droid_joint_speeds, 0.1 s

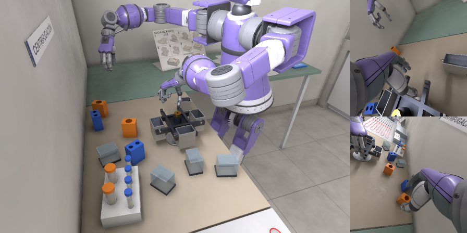R joints 97 86 -87 88 119 -66 -55, 410 -432 251, 0 0 -100, 64 77 0, 51, tips 15 14 124, 24 80 125, 7 80 126, -10 40 66. L joints 91 14 -106 128 38 -63 64, 260 -122 146, 1 1 -100, -47 88 0, 59, tips 15 -9 125, 24 -84 126, 6 -84 126, -10 -40 65. Torso joints 526. Base. Camera 733 610 657, -46 -68 -56, -83 56 0

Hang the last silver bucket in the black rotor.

[-0.01, -0.01, -0.01, 0.00, 0.00, 0.01, 0.00, 0.46, 0.000, 0.000, 0.000, 0.000, 0.000, 0.000, 0.000, 0.000, 0.000, 0.000, 0.000, 0.000, 0.11, -0.45, -0.22, -0.22, 0.40, 0.68, -0.92, 0.38, 0.000, 0.000, 0.000, 0.000, 0.000, 0.000, 0.000, 0.000, 0.000, 0.000, 0.000, 0.000, 0.003, 0.000, 0.000, 0.00]
